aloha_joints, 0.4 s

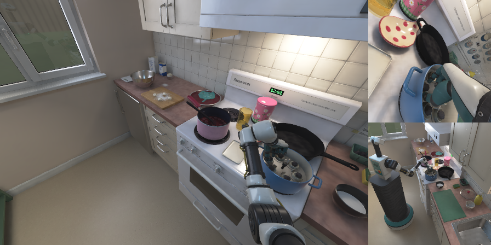R joints 36 9 72 -30 -93 40, 539 -406 1002, -22 -15 -96, 58 -82 0, 15, tips 15 25 124, 15 68 125, 7 43 71, -10 40 64, -22 39 58. Torso joints 449. Base. Head 2 38. Camera 79 -1 1564, 79 3 -62, 3 -100 0
[0.624, 0.149, 1.264, -0.527, -1.621, 0.691, 0.15, 0.015, 0.025, 0.124, 0.015, 0.068, 0.125, 0.007, 0.043, 0.071, -0.010, 0.040, 0.064, -0.022, 0.039, 0.058, 0.449, 0.000, 0.000, 0.000, 0.034, 0.664]

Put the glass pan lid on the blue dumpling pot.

[0.633, 0.150, 1.277, -0.527, -1.638, 0.679, 0.16, 0.015, 0.026, 0.124, 0.015, 0.068, 0.125, 0.006, 0.044, 0.075, -0.010, 0.040, 0.065, -0.021, 0.039, 0.059, 0.449, 0.000, 0.000, 0.000, 0.035, 0.664]
